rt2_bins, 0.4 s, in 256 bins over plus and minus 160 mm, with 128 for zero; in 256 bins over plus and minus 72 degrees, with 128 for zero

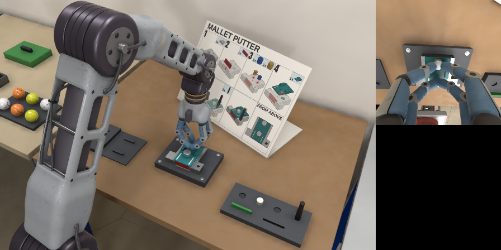R 796 -52 74, -12 -2 -99, 8 -100 1, 7, tips 19 -11 145, 18 12 146, -18 5 144, -18 -7 144. Base. Camera 108 -420 842, 65 36 -67, 48 -88 -1

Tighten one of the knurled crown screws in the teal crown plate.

0 132 139 129 129 128 38 255 128 129 128 128 126 127 128 126 127 128 129 127 128 128 128
